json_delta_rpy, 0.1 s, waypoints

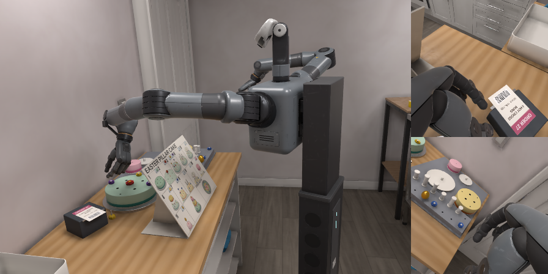R 458 -458 322, -1 0 -100, 90 43 -1, 22, tips 17 20 124, 26 73 125, 6 43 75, -13 40 67. L 597 431 206, 46 43 -78, 88 -32 35, 11, tips 17 -27 124, 25 -65 125, 6 -44 75, -13 -40 66. Base. Camera -424 1126 671, 58 -76 -29, -81 -58 -8

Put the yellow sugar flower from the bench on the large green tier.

{"right": {"position": {"x": 0.5, "y": 0.8, "z": 0.2}, "rotation": {"roll": 0.0, "pitch": -0.4, "yaw": 0.6}, "thumb": {"thumb_x": 0.2, "thumb_y": 0.0, "thumb_z": 0.0}, "index": {"index_x": 0.4, "index_y": 0.0, "index_z": 0.0}, "middle": {"middle_x": 0.0, "middle_y": 0.3, "middle_z": -0.2}, "ring": {"ring_x": -0.2, "ring_y": 0.1, "ring_z": -0.5}}, "left": {"position": {"x": 0.9, "y": 0.0, "z": -68.7}, "rotation": {"roll": -0.1, "pitch": 0.0, "yaw": -0.4}, "thumb": {"thumb_x": -0.1, "thumb_y": 0.0, "thumb_z": 0.0}, "index": {"index_x": 0.0, "index_y": -0.1, "index_z": -0.3}, "middle": {"middle_x": 0.0, "middle_y": 0.0, "middle_z": 0.4}, "ring": {"ring_x": 0.0, "ring_y": 0.0, "ring_z": -0.1}}}
